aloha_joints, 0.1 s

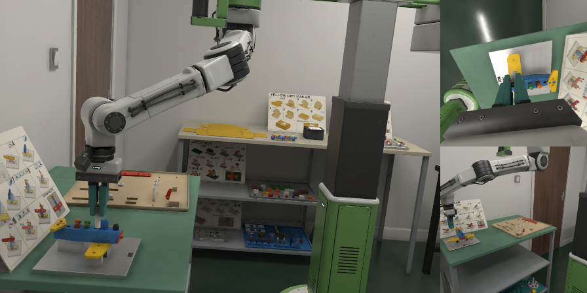R joints -91 82 113 60 -95 -66 120, 636 494 148, 0 -1 -100, 100 1 0, 11. Torso joints 608. Base. Camera 383 1546 528, -2 -98 -20, -100 0 7
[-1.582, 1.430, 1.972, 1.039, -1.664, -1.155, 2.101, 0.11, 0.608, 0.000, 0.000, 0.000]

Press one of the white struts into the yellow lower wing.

[-1.538, 1.369, 1.979, 0.907, -1.664, -1.121, 2.176, 0.00, 0.607, 0.000, 0.000, 0.000]
